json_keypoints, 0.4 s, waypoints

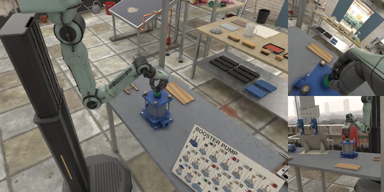R 496 45 260, 3 4 -100, 92 39 4, 23, tips 19 35 148, 31 77 150, 7 76 149, -14 52 67. Base. Camera 222 -912 1049, 15 74 -65, 98 -19 0
{"arm": {"points": [491.9, 40.6, 380.3, 475.8, 36.8, 259.6, 515.4, 53.4, 261.4], "thumb": [18.9, 34.6, 148.0], "index": [31.4, 77.3, 149.6], "middle": [7.2, 76.0, 148.6], "ring": [-14.2, 52.0, 67.5]}, "base": [0.0, 0.0, 0.000]}

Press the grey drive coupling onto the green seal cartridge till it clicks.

{"arm": {"points": [492.5, 40.8, 384.1, 482.6, 39.7, 263.7, 508.6, 50.5, 264.7], "thumb": [22.9, 67.6, 135.0], "index": [28.4, 60.3, 143.7], "middle": [7.2, 61.1, 142.6], "ring": [-13.7, 51.3, 67.4]}}
